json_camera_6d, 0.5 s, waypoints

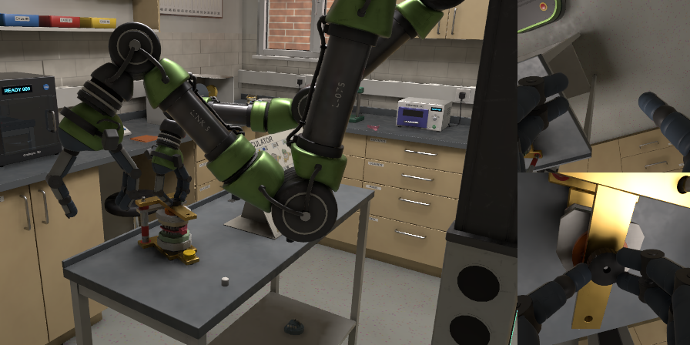R -225 69 1236, 8 90 43, 57 -40 72, 20, tips 0 -18 144, 12 19 145, -12 18 145. L -247 47 711, -2 96 29, -84 14 -52, 60, tips 0 39 145, 12 -38 146, -12 -38 147. Base. Camera 590, 2 -96 -29
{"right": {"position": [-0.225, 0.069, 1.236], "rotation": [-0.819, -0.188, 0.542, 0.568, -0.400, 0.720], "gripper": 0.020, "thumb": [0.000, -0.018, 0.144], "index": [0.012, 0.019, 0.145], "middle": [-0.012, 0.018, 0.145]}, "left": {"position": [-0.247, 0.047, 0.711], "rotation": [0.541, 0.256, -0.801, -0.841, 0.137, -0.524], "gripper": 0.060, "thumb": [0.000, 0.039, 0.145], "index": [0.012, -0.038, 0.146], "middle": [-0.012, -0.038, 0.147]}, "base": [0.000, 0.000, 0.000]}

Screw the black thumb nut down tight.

{"right": {"position": [-0.225, 0.075, 1.240], "rotation": [-0.026, -0.292, 0.956, 0.987, -0.156, -0.021], "gripper": 0.005, "thumb": [0.000, 0.008, 0.130], "index": [0.012, -0.005, 0.135], "middle": [-0.012, -0.004, 0.136]}, "left": {"position": [-0.247, 0.047, 0.712], "rotation": [0.541, 0.255, -0.802, -0.841, 0.136, -0.524], "gripper": 0.060, "thumb": [0.000, 0.039, 0.145], "index": [0.012, -0.038, 0.146], "middle": [-0.012, -0.037, 0.147]}, "base": [0.000, 0.000, 0.000]}
